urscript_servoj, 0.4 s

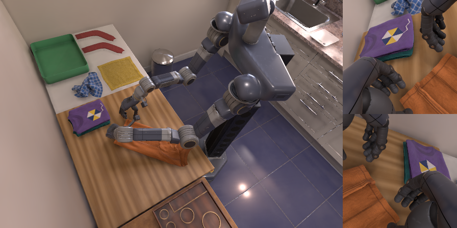R joints -21 33 -11 73 -2 -70 29, 557 52 902, -6 15 -99, 99 11 -5, 34, tips 14 22 124, 21 71 125, 4 72 125, -13 72 122, -27 74 109. L joints 15 42 -13 58 38 -79 -41, 605 175 902, -14 -9 -99, -77 64 5, 34, tips 15 -22 124, 21 -71 126, 4 -71 125, -13 -72 121, -28 -73 109. Torso joints 657. Base. Camera 466 710 1945, -12 -54 -84, -99 7 10
servoj([-0.3724, 0.5681, -0.1930, 1.2729, -0.0350, -1.2282, 0.5138]) # right
rq_move(164) # right
set_thumb([0.014, 0.022, 0.124]) # right
set_index([0.021, 0.071, 0.125]) # right
set_middle([0.004, 0.072, 0.125]) # right
set_ring([-0.013, 0.072, 0.122]) # right
set_little([-0.027, 0.074, 0.109]) # right
servoj([0.2599, 0.7417, -0.2311, 1.0056, 0.6706, -1.3843, -0.7093]) # left
rq_move(165) # left
set_thumb([0.015, -0.022, 0.124]) # left
set_index([0.021, -0.071, 0.126]) # left
set_middle([0.004, -0.071, 0.125]) # left
set_ring([-0.013, -0.072, 0.121]) # left
set_little([-0.028, -0.073, 0.109]) # left
set_torso([0.657])
set_base([0.000, 0.000, 0.0000])

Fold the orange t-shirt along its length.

servoj([-0.3586, 0.6035, -0.1778, 1.1263, -0.0027, -1.1387, 0.4926]) # right
rq_move(165) # right
set_thumb([0.015, 0.023, 0.124]) # right
servoj([0.2130, 0.7967, -0.2342, 0.8248, 0.6652, -1.2813, -0.7367]) # left
set_little([-0.028, -0.074, 0.109]) # left
set_base([0.000, 0.000, 0.0001])
